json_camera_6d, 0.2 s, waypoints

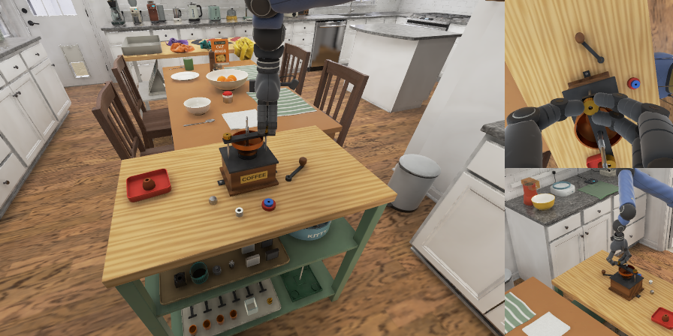R 43 -119 722, 1 79 62, -2 62 -79, 12, tips 0 -18 158, 15 17 159, -15 16 159. Base. Head -3 38. Camera 526, 0 -79 -62
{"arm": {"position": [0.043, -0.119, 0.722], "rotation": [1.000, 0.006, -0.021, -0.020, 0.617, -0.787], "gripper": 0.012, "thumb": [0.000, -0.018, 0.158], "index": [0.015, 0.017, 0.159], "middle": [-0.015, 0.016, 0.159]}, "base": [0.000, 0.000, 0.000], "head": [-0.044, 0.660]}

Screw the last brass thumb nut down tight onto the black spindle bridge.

{"arm": {"position": [0.044, -0.117, 0.721], "rotation": [0.902, 0.261, -0.345, -0.433, 0.556, -0.710], "gripper": 0.000, "thumb": [0.000, -0.009, 0.153], "index": [0.015, 0.010, 0.156], "middle": [-0.015, 0.010, 0.157]}, "base": [0.000, 0.000, 0.000], "head": [-0.041, 0.661]}
